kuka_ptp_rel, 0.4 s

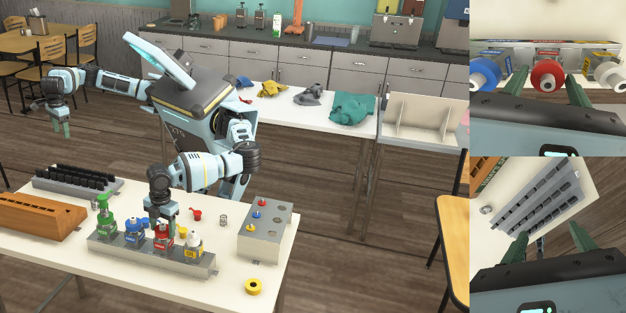R joints 137 48 -97 89 105 -100 41, 531 -302 251, 0 0 -100, 1 -100 0, 75. L joints 127 54 -103 83 -83 89 40, 557 390 137, 0 0 -100, -22 98 0, 66. Torso joints 426. Base. Camera 1230 1304 1049, -65 -58 -49, -68 74 3

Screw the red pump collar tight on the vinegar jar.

R: PTP_REL {A1 -0.05, A2 -0.05, A3 -0.02, A4 -0.03, A5 -0.01, A6 0.03, A7 0.01}
L: PTP_REL {A1 -0.01, A2 -0.06, A3 -0.21, A4 -0.14, A5 0.04, A6 -0.14, A7 4.37}
